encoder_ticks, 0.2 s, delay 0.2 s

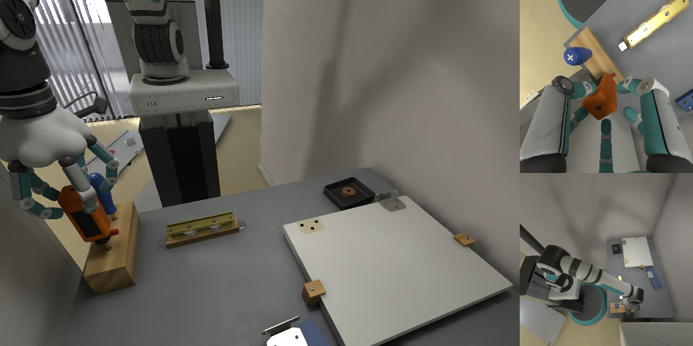R joints 17 22 105 -3 55 -14, 542 -158 221, -5 -4 -100, 100 -1 -5, 60, tips 0 -38 146, 36 -12 146, 22 31 146, -23 31 147, -37 -12 147. Torso joints 767. Camera 923 31 493, -76 26 -59, 31 95 1
2240,2300,3243,2009,2674,1884,60,0,-38,146,36,-12,146,22,31,146,-23,31,147,-37,-12,147,767

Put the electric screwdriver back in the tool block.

2246,2141,3342,2020,2573,1871,60,0,-38,147,36,-11,146,22,31,146,-23,31,147,-37,-12,147,767
